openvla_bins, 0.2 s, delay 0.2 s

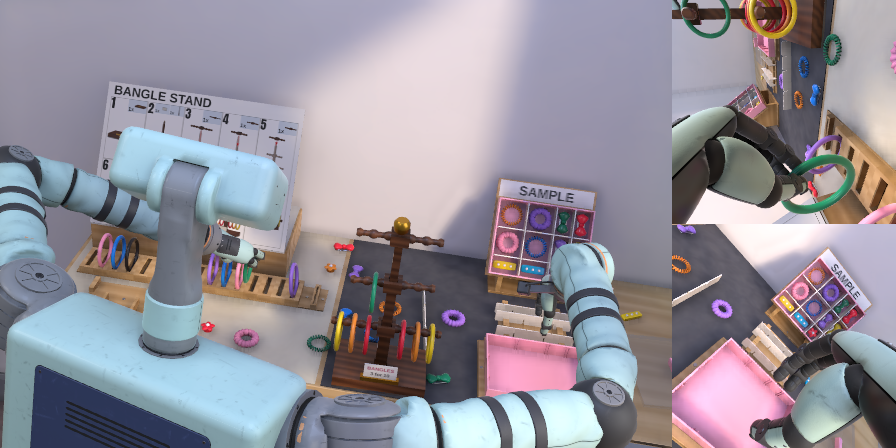R 353 163 1428, -9 84 53, 14 -52 84, 38, tips 12 14 104, 18 65 106, 3 65 105. L -173 71 1622, 11 24 97, -98 -14 14, 4, tips 13 -31 105, 18 -47 105, 3 -48 105. Base. Camera 1801, 9 -84 -53

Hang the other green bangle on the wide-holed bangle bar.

128 128 128 128 128 128 121 128 128 128 128 128 128 128 128 128 148 142 102 132 128 125 0 128 128 128 128 128 128 128 128 128 128 128 128
